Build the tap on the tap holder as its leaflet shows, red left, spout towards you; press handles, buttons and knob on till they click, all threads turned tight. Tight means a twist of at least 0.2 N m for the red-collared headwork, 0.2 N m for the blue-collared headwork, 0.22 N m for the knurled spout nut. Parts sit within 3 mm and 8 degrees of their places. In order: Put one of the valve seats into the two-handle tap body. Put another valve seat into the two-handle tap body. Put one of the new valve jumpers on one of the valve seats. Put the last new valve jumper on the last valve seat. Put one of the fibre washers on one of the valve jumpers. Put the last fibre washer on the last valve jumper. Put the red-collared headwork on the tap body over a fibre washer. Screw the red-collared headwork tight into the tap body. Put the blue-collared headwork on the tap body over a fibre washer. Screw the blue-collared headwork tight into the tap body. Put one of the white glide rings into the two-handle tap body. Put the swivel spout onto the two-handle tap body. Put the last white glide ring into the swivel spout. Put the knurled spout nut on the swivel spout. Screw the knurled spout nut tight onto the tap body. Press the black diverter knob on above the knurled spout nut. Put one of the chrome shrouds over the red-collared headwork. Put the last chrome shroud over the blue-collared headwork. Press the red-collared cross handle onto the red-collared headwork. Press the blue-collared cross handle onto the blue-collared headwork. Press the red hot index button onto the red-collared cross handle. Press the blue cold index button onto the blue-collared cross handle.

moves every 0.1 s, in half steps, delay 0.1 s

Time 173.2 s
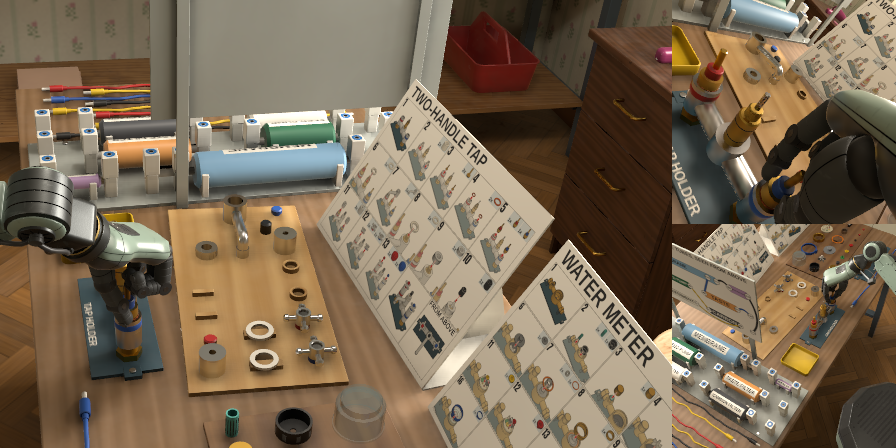C533 R447708508503600504566495575003t507539649i534569651m508554584r487550574e346671487

Rt516514495i493487494
Rt515515495i494486494
Rt514517494i495485494
hold
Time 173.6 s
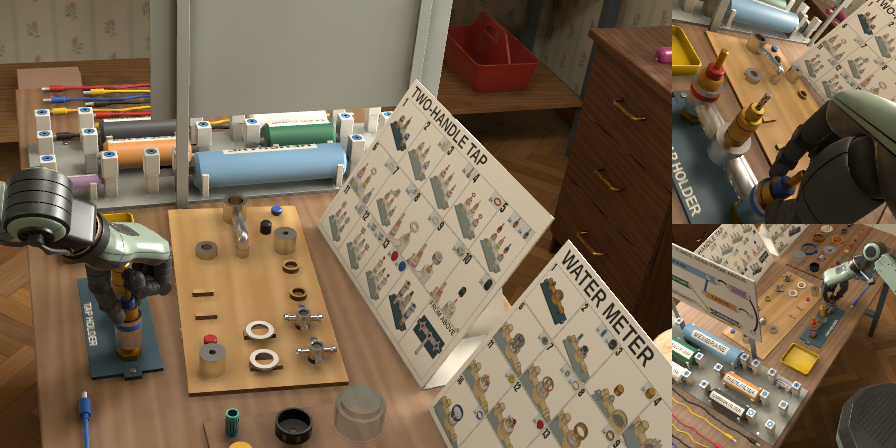C533 R447708508503600504566495575010t519534649i525574651m508553584r487550574e346671487

Rt503501500i496501500
Rt500498500i498503500
Rt499497500i499505500
Rt495498499i503503499
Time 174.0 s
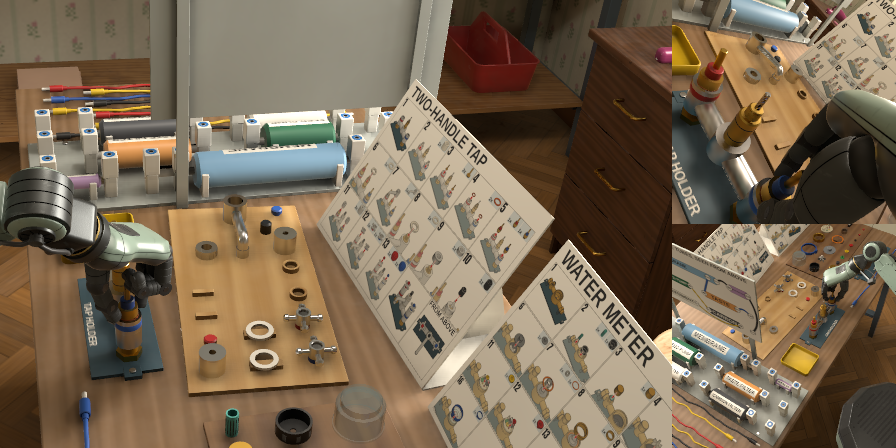C533 R447708508503600504566495575014t522532649i521577651m508554584r487550574e346671487

Rt489501499i510500499
Rt483506500i515495500
Rt484509500i515492500
Rt492510500i508491500
